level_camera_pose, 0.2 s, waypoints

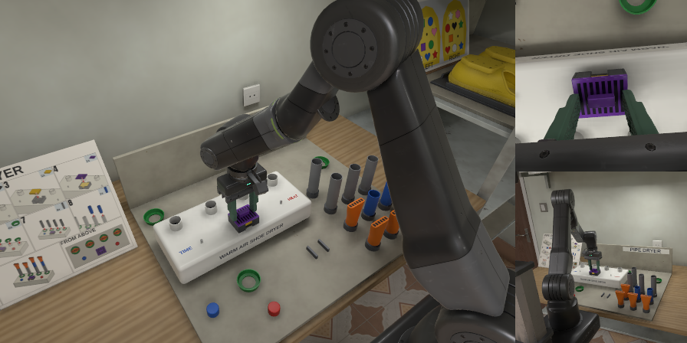R -35 620 600, 0 100 0, -83 0 -56, 48. Base. Camera 743, 0 63 77, 100 0 0
R491655400500600500417500444048 B500500500

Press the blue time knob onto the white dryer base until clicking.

R491651400500600499417499444050
